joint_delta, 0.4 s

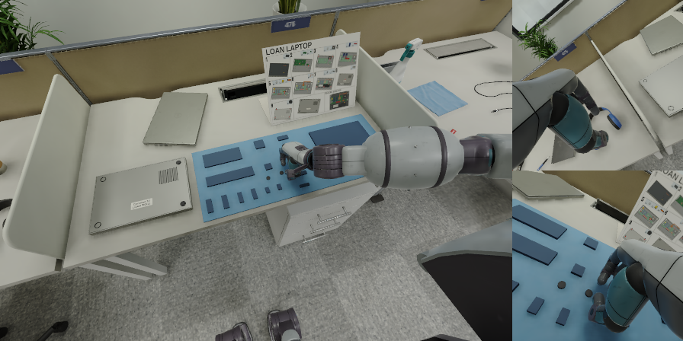R joints 68 68 -85 126 13 -54 87, 551 -245 776, 5 13 -99, 100 -3 5, 8, tips 24 38 133, 26 78 135, 9 55 93. L joints 89 114 -75 124 85 -43 15, 460 601 1065, 0 1 -100, -100 -1 0, 20, tips 21 -30 153, 22 -86 154, 9 -54 93. Torso joints 486. Base. Head -17 58. Camera 178 -20 1436, 51 -15 -85, -29 -96 0

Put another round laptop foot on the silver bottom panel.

R495490500499493493504496t500503500i500497499m500499499 L500500500500500500500499t500500500i500500500m500500500 B500500500
